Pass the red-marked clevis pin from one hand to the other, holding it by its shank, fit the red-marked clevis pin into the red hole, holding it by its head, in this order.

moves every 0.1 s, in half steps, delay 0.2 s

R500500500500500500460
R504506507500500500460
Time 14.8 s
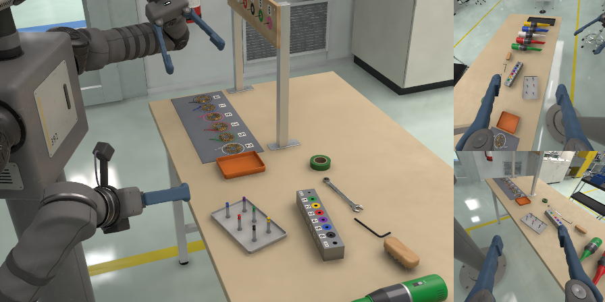C531 R457655460534550580593468480124e379682390 L475622551548566442414521453124e449638647

R511514517501502502460
R523532538503506505500
R536550558506508508460
R546566575507510510460e525544541
R552574585507512510460e530550552
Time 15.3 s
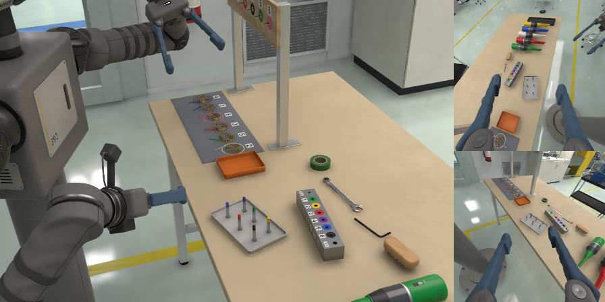C531 R460658464535549580593470478084e380683391 L475622551548566442414521453124e449638647

R554578589507514510460e532552558
R556578590508514512476e532552563
R556578590508514512500e531550568
R556578590508512512500e530550574
R556580590505512511500e528548578
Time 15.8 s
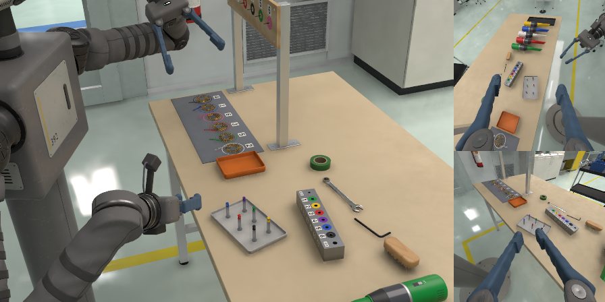C531 R472675483537548579593480468028e387694402 L475622551548566443414521453124e449638647

R556580590505514511500
R556580590505514511500
R556578590508514512500
R553578587508514512500e515538591
R550580582508514512500e509534593
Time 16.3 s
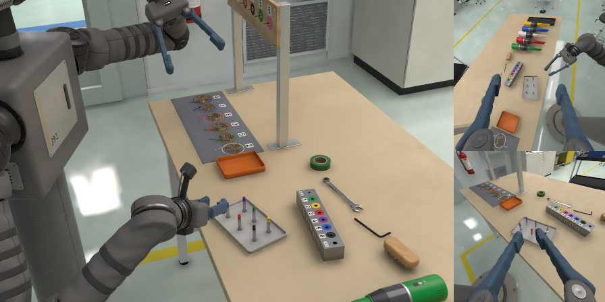C531 R484692503540547578591491459028e393704419 L475622551548566443414521453124e449638647

R540572567504512509500e503526577
R528558546503508508500e499518556
R517536525501506504500e496510534
Re496506515
R502506503500502500500
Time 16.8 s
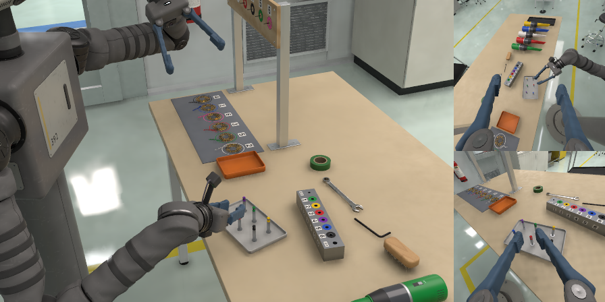C531 R493708518542547577588500452028e396711436 L475622551548566442414521453124e449638647

hold
hold
hold
R502506503
R504514507
R509526513
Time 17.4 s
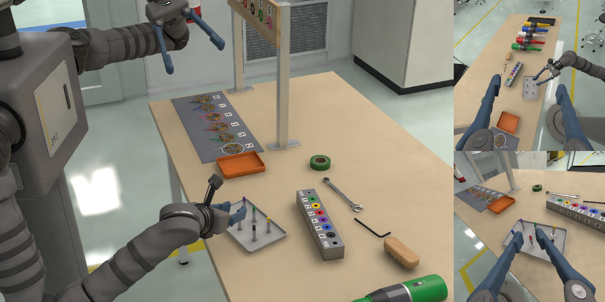C531 R494709519543547577587500451028e395711438 L475622551548566442414521453124e449638647

R512534518
R512534521500502500500
R511532519
R506524513
R506516508
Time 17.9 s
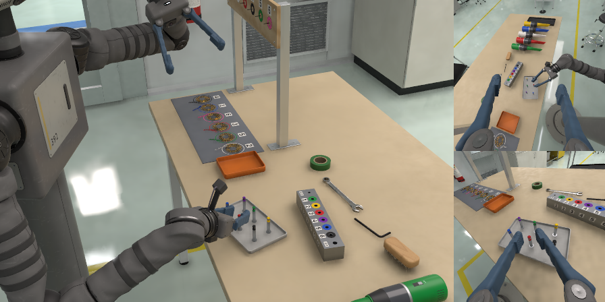C531 R496715522543547577587500451028e395712441 L475622551548566442414521453124e449638647

hold
R501504502
hold
R500500500500500500472
hold
hold
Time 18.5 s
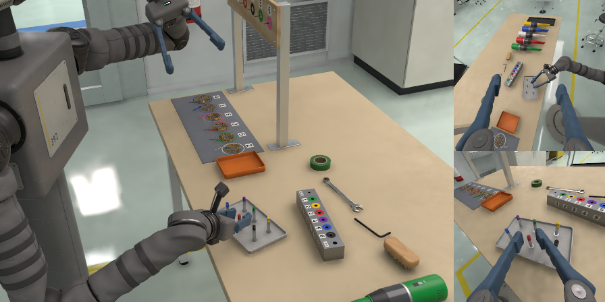C531 R497718524544547577587500451028e395712443 L475622551548566442414521453124e449638647

hold
hold
hold
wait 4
R500494500 L500500500493490507460
R500484500501500502500 L500500500485480517460
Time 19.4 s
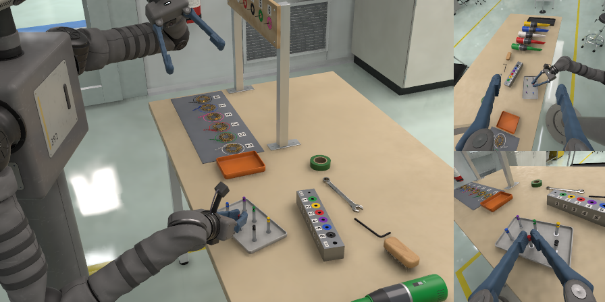C531 R497718524544547577587500451006e395712443 L475622551548566442414521453124e449638647

R500466500505508511500 L500500500475464531460
R500448500508516523500 L500500500466454542500
R502430496511522531500 L500500500458442552460
R507422493509524535500e551484490 L500500500451434557460e523524470
R515430483504528535500e570470465 L500500500449428561460e525524466
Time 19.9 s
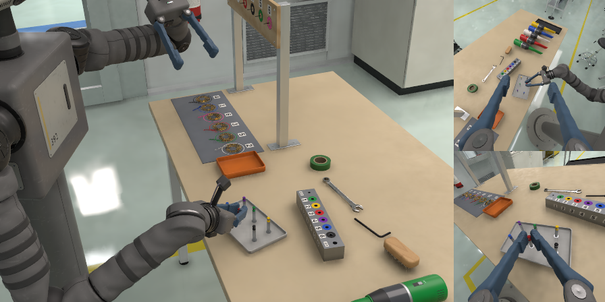C531 R497711524544548576583509446006e396712444 L475621552548566442426495433084e451639646

R525444473499530534500e583456444 L500500500447428562460
R535458462492532532500e586444435 L500500500451432559460
R541468453489532531500e590434433 L502504499456438553500e514512478
R543474449488534529500e589426436 L508514494467450544500e504510492
R545476448489536527500e585422441 L517530489476460536500e498520494
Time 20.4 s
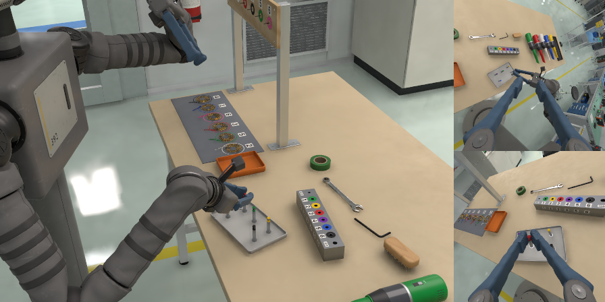C531 R502698518547559566564529429006e411705436 L475621552548566442482442420031e455645639

R543476449489536527500e578420451 L533556481481468529500e495540489
R541478453491538526500e572420459 L548580471484470527500e487554492
R530482463498538526500e557434469 L558600464486470529500e484564487
R522488476507538524500e539450479 L561606462487468528500e482562488
R512494485522546529500e519474489 L563610461487468528500e481550493
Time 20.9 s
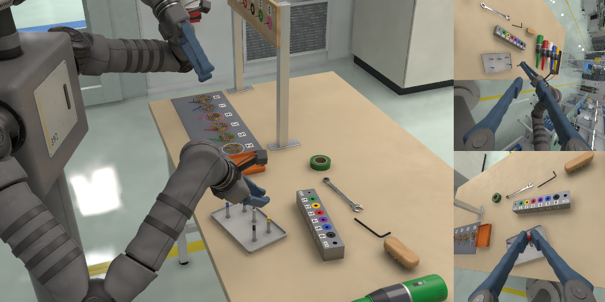C531 R511693508548574547535533412006e430688424 L481632547547569444522430432031e455652636

R506498494532558534500e509488496 L564610459488468525500e482542495
R500498500544570540500e502498499 L565610461488466525500e485532496
R500498500549580544500e500500500 L565610461488466525500e490526492
R500500500553584547500e500500500 L565612461486466526500e495524489
R500500500554586548500e500500500 L564610459486466526500e499526481
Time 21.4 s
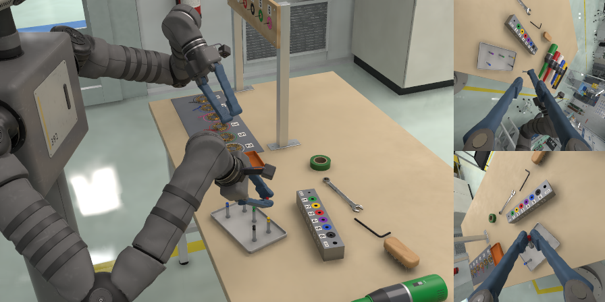C531 R513691505548577543486555418006e435682421 L495657538545573449552432448031e452662634

R498500501554586548500e500500500 L563606458487466523500e507520474
R500500500553584547500e500500500 L558598454488466522500e514512471
R500500500548574543500e500500500 L546582450488464522500e520510462
R500500500541562535500e502498499 L534564446487466523500e527504458
R500500500529546526500e501494494 L521542452486470519500e524496464
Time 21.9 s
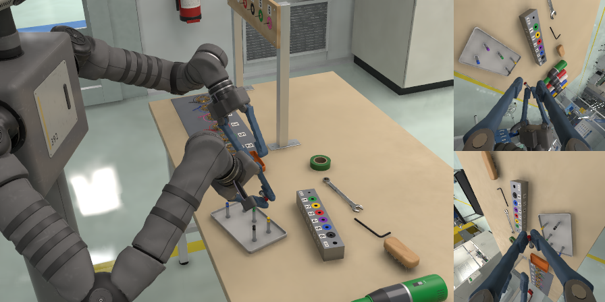C531 R513691505548577542426562474006e435682421 L509680529542578453576441472031e452667629

R500500500518530517500e503490491 L514526464490476514500e521490477
R500500500511516509500e503490491 L506512479493484507500e512490489
Le507494496
hold
hold
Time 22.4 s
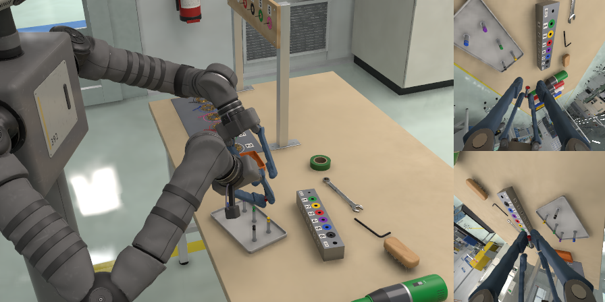C531 R513692505548576543414550507006e435681420 L512688520542579455586450492031e457666622

L502502496
L503504491
L503510483
L504512478e510498486
L503514476e511492488
L504512478e512490489
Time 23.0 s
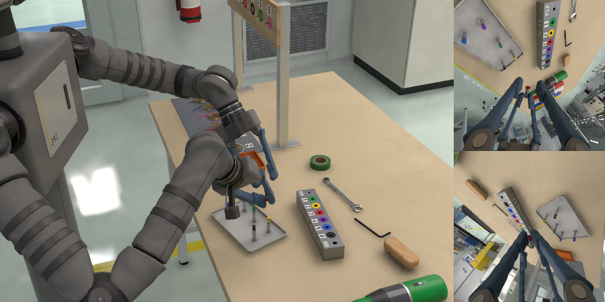C531 R513692505548576543414550508006e435681420 L513689519542579455586450492031e458667621

L503510483e509494492
L502506489
hold
L501500497
hold
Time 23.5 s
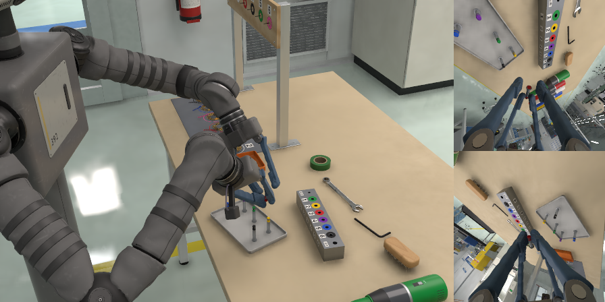C531 R513691505548576543414550508006e435681420 L514692515542579455586450492031e460665619

L500500500500500500469
L500500500
hold
hold
hold
hold
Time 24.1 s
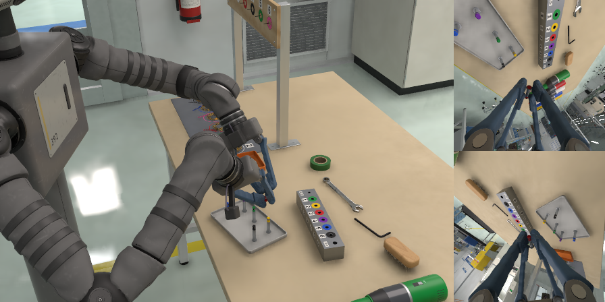C531 R513691505548576543414550508006e435681420 L514692514542579455586450492012e460665619

hold
hold
R500500500500500500534
hold
hold
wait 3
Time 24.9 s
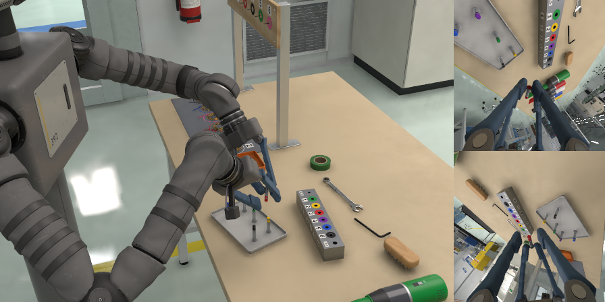C531 R513691505548576543414550508040e435681420 L514692514542579455586450492011e460665619

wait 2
R496494491
R492488481e497482473 L500500500500502500500
R484478462e493462447 L500500500506512494500
R479468444e487446427 L500500500513526487500
R476458432e481448424 L500500500522544476500
R479454430 L500500500531558467500
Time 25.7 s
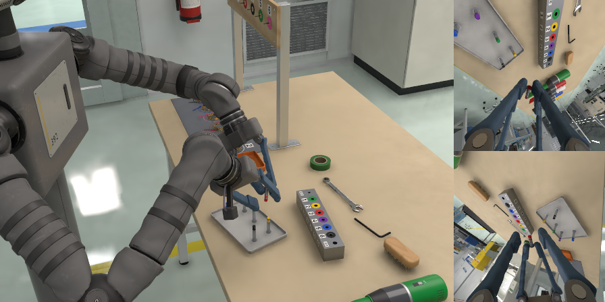C531 R512690502548576543414550508040e434678416 L514692514542579455586449490011e460665619

R485458445 L500500500540572459500
R491468461 L500500500544582454500
R496482479 L500500500546588450500
L501500502546590450500
L500500500548590449500
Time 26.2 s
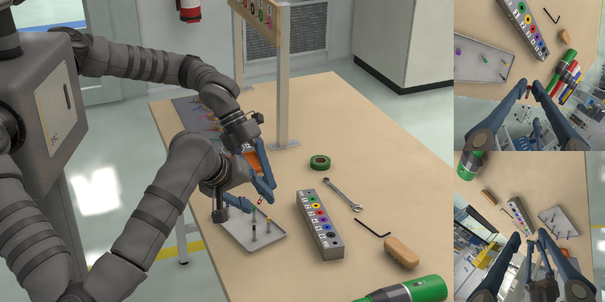C531 R508680488548576543414550508040e430669402 L514692514542579455548439437011e463655622

L500500500546590450500
L498500501544584454500
L501500502539574457500
L509500503527560465500
L523504506514548471500e493482519
